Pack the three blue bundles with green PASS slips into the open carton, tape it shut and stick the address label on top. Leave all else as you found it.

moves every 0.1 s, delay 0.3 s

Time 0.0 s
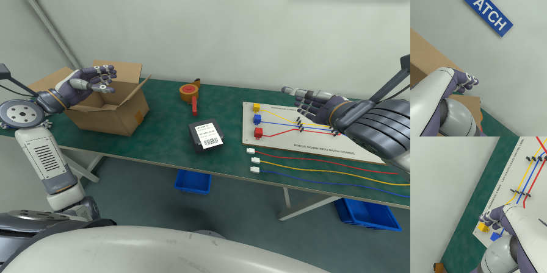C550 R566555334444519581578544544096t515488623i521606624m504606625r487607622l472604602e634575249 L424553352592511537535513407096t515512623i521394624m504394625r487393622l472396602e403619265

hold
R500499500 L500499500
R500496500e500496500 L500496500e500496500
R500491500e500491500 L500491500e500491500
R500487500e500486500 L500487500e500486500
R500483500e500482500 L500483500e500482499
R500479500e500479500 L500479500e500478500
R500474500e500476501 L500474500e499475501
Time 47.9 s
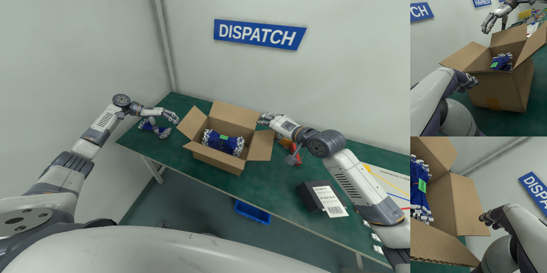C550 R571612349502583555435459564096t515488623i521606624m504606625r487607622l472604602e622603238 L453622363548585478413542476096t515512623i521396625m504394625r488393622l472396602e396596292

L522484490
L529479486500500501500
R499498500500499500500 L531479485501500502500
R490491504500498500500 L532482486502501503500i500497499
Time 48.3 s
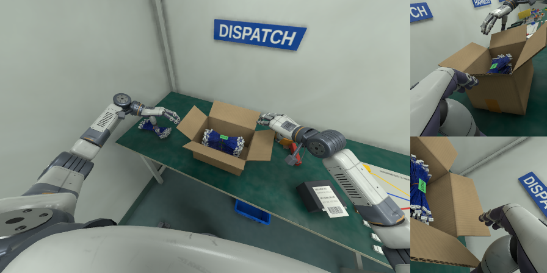C550 R571612349502583555435459564096t515488623i521606624m504606625r487607622l472604602e622603238 L457620361547585478413542476096t515512623i521396625m504394625r488393622l472396602e396596291

R479484509500497500500 L533487486502503504500
R469480512499495500500 L535491486503504507500i501496499
R465481514498494499500 L535495486503504509500i501497499
R462486515496492500500 L536500486504503510500i501497499e508495511
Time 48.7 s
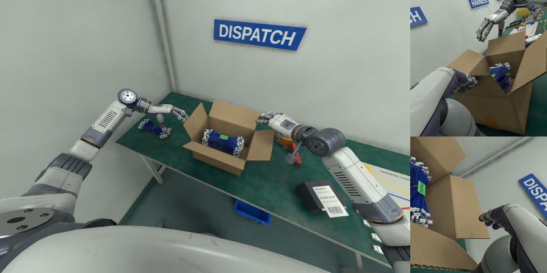C550 R568609351501583555433459562096t515487623i521606624m504606625r487607622l472604602e621604242 L469613356544587479411539478096t515512623i521396625m504394625r488393622l472396602e396596291

R460493516495491500500t504505502 L535506486504503511500
R459500517493491499500t505506503 L531511488504503512500
R460508517492491498500t506507503 L525515491504504512500i501497499
R462513517491491497500t506505502 L520517494504503511500
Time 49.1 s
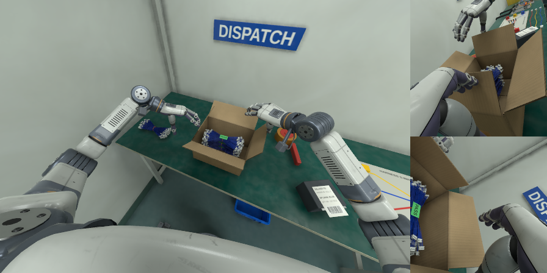C550 R554602356496586551427463557096t511484621i521606624m504606625r487607622l472604602e615603257 L482613351530593481405527483096t515512623i521395624m504394625r488393622l472396602e399595295

R464516515490491496500 L515517495503503511500i500499500
R468520512489492495500 L511516496502502510500i500502501
R472525510489493494500 L507515497502502509500m500497500
R478527509489494493500t502505502
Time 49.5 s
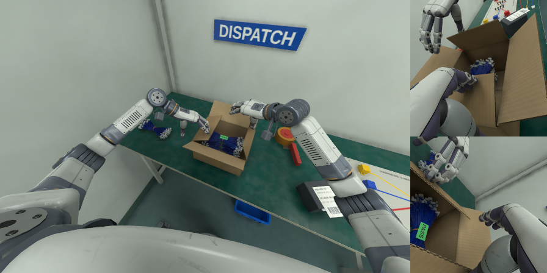C550 R539606361495592540419473552096t516487623i521606624m504606625r487607622l472604602e605600271 L490619348515598485402513488096t515512623i522392623m504396626r488393622l472396602e404595299

R482528507489496493500 L501505499
R487528506490497492500t503507502 L500502501500500501500m500497499
R491528504491498493500t503508503 L499501499500500500500
R495520503495499495500t503509503 L494496490501502497500
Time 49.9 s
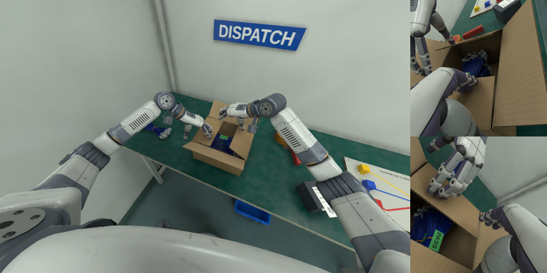C550 R530616364502597525413489548096t515485622i521606624m504606625r487607622l472604602e597598280 L491622347507599487401506490096t515512623i521394624m504394626r488393622l472396602e406595301

L487489479504505493500m500499500
R500503500500501500500 L482481466508507489500m500501501
Rt501505501 L481475457511509485500
Rt500504501 L482473451514512484500m500502500
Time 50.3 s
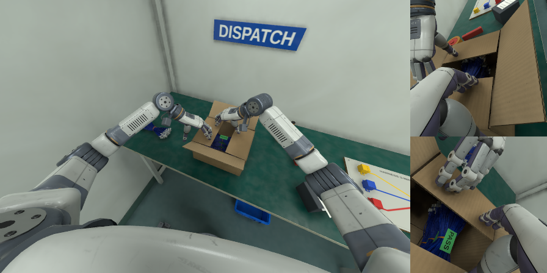C550 R528623365508598518411499546096t517489623i521606624m504606625r487607622l472604602e592597283 L489621344511599489401510493096t515512623i521394624m504392625r488393622l472396602e402596297

L485476450516513485500
Rt500503501 L485489449518514490500
Rt500502501 L485505449518512496500
L490523458518507503500
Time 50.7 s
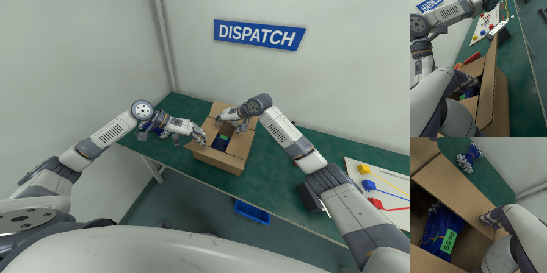C550 R528623365508598517412499547096t516490624i521606624m504606625r487607622l472604602e592597284 L484611327529596504405528510096t515512623i521394624m504394625r488393622l472396602e386593282

Rt500501500 L497532472516501506500
L506519496510498504500
L511497516504497500500
Rt501500500 L514483528500495498500
